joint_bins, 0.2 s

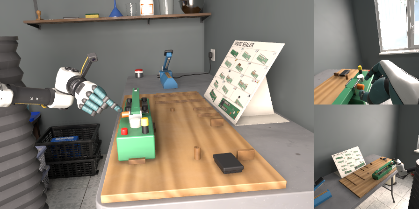R joints -22 12 97 -63 -94 158, 226 -477 120, 38 -73 -57, -70 -63 34, 17, tips 15 25 124, 15 69 126, 7 44 73, -10 41 65, -22 39 59. Torso joints 397. Base. Camera -216 -1007 315, 73 63 -27, 65 -76 -5

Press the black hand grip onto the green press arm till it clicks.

128 128 128 128 128 128 44 128 128 128 128 128 128 128 128 128 128 127 129 128 128 128 128 128 128 128
